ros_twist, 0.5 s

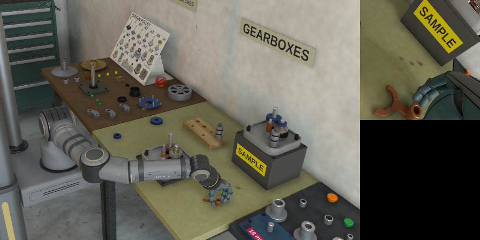R 461 -417 18, 0 0 -100, 100 0 0, 30, tips 13 18 104, 20 61 105, 5 61 105. Base. Camera -259 -1198 947, 49 71 -51, 84 -54 6

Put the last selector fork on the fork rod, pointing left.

twist: {linear: {x: 0.000, y: 0.000, z: 0.000}, angular: {x: 0.00, y: 0.00, z: 0.00}}
gripper: {position: 0.016}
thumb: {thumb_x: 0.000, thumb_y: 0.011, thumb_z: 0.000}
index: {index_x: 0.000, index_y: -0.018, index_z: 0.000}
middle: {middle_x: 0.000, middle_y: -0.013, middle_z: 0.000}
cmd_vel: {linear: {x: 0.000, y: 0.000}, angular: {z: 0.000}}
